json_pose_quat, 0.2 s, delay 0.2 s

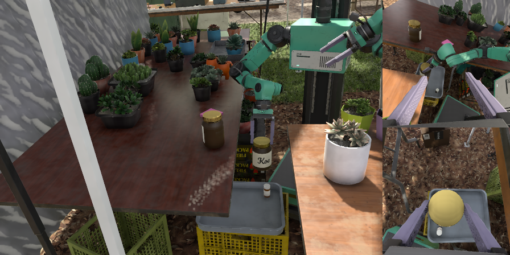R 495 -120 687, 44 13 -89, 28 -96 0, 70. L 333 82 1026, 20 -78 -59, -83 -46 33, 80. Camera 1686 333 1443, -73 -50 -47, -52 85 -10
{"right": {"position": [0.495, -0.120, 0.687], "rotation": [0.033, -0.962, -0.139, -0.232], "gripper": 0.070}, "left": {"position": [0.333, 0.082, 1.026], "rotation": [0.346, 0.801, -0.390, 0.293], "gripper": 0.080}}

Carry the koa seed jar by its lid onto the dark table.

{"right": {"position": [0.490, -0.130, 0.792], "rotation": [0.046, -0.952, -0.192, -0.234], "gripper": 0.060}, "left": {"rotation": [0.345, 0.802, -0.390, 0.293]}}
